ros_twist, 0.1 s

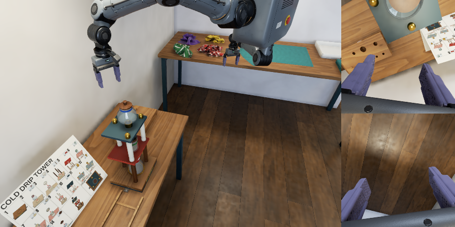R 329 -379 971, 0 0 -100, 58 82 0, 94. L 343 685 1266, -1 0 -100, 16 99 -1, 72. Base. Camera -444 1124 1763, 54 -57 -62, -73 -68 -1

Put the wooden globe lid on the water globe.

right_twist: {linear: {x: 0.000, y: 0.000, z: 0.000}, angular: {x: 0.00, y: 0.00, z: 0.00}}
right_gripper: {position: 0.094}
left_twist: {linear: {x: 0.103, y: -0.011, z: 0.028}, angular: {x: 0.00, y: 0.00, z: 0.00}}
left_gripper: {position: 0.094}
cmd_vel: {linear: {x: 0.000, y: 0.000}, angular: {z: 0.00}}
